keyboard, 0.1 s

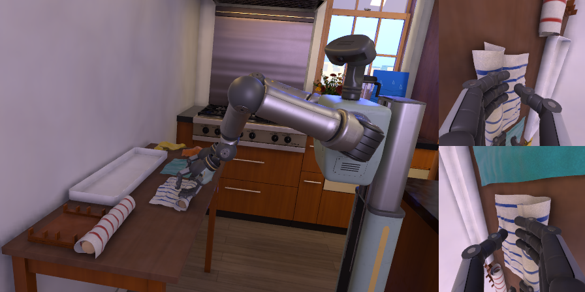R -84 486 1281, -66 74 10, 74 67 -10, 12, tips 0 -16 145, 23 13 146, 0 13 146, -23 13 146. L -105 486 1108, -67 74 10, -73 -68 11, 8, tips 0 13 143, 23 -13 146, 0 -13 146, -23 -12 146. Base. Camera 545, 2 27 96, 100 -8 0

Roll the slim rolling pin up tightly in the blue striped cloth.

R> a3 z2 middle 0 1 1 ring 0 1 0 L> a3 f1 w1 z6
